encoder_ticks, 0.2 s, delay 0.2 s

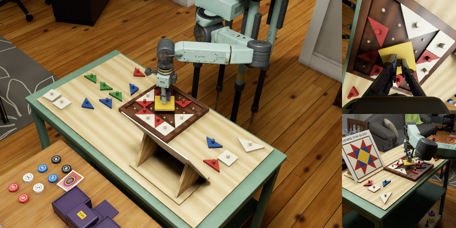R joints -76 105 78 124 71 91 13, 601 76 908, 0 0 -100, 88 47 0, 10. Torso joints 619. Base. Camera 1541 945 2038, -54 -48 -69, -68 73 3
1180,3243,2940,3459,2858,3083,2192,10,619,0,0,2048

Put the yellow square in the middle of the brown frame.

1180,3233,2956,3465,2873,3072,2194,7,619,0,0,2048
